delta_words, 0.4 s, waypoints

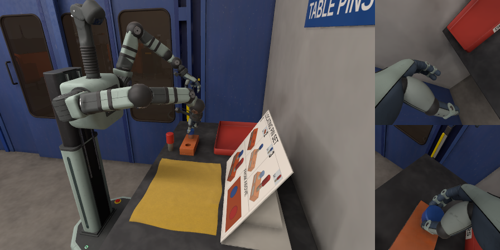R 2 478 1034, -28 96 5, 28 3 96, 28, tips 13 18 104, 22 55 105, 7 61 105, -9 36 47. L 20 352 1358, -1 100 0, -100 -1 0, 63, tips 13 -1 105, 20 -77 105, 5 -77 105, -8 -34 55. Base. Camera 557, -1 40 92, 100 3 0

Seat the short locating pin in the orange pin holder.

R down 8 tipright 1 close 14t505534487i496483494m498484494r500499500 L right 0 close 1t500500499i500500500m500500500r500501500 B500500500
